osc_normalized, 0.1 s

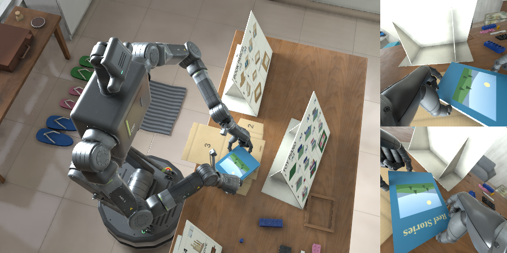R 455 16 49, -5 15 -99, 97 23 -1, 48, tips 6 4 123, 15 90 124, 6 44 74, -10 40 66, -22 39 60. L 455 184 52, 12 -40 -91, -96 -27 0, 46, tips 9 -5 123, 15 -88 124, 6 -44 74, -10 -40 66, -22 -39 60. Base. Camera 507 -654 1754, -16 46 -88, 94 33 0

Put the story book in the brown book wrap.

[0.037, 0.062, 0.000, -0.001, -0.002, 0.095, 0.32, 0.000, 0.000, 0.000, 0.000, 0.000, 0.000, 0.000, 0.000, 0.000, 0.000, 0.000, 0.000, 0.000, 0.000, 0.000, -0.019, 0.061, 0.000, 0.009, -0.009, 0.098, 0.35, 0.000, 0.000, 0.000, 0.000, 0.000, 0.000, 0.000, 0.000, 0.000, 0.000, 0.000, 0.000, 0.000, 0.000, 0.000, 0.000, 0.000, 0.000]
